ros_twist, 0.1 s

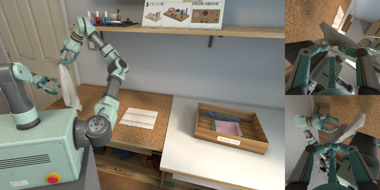R 484 -20 405, 7 58 -81, -72 -53 -45, 0, tips 0 -10 145, 5 3 143, -6 4 144. L 524 78 218, -33 -84 -44, 63 -54 56, 36, tips 0 26 147, 22 -13 147, -23 -13 147. Base. Camera -455 -295 666, 86 -16 -47, -18 -98 1

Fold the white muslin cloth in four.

right_twist: {linear: {x: 0.000, y: 0.000, z: 0.000}, angular: {x: 0.00, y: 0.00, z: 0.00}}
right_gripper: {position: 0.000}
right_thumb: {thumb_x: 0.000, thumb_y: 0.000, thumb_z: 0.000}
right_index: {index_x: 0.000, index_y: 0.000, index_z: 0.000}
right_middle: {middle_x: 0.000, middle_y: 0.000, middle_z: 0.000}
left_twist: {linear: {x: -0.017, y: -0.047, z: -0.019}, angular: {x: 0.00, y: 0.00, z: 0.00}}
left_gripper: {position: 0.037}
left_thumb: {thumb_x: 0.000, thumb_y: 0.000, thumb_z: 0.000}
left_index: {index_x: 0.000, index_y: 0.000, index_z: 0.000}
left_middle: {middle_x: 0.000, middle_y: 0.000, middle_z: 0.000}
cmd_vel: {linear: {x: 0.000, y: 0.000}, angular: {z: 0.00}}
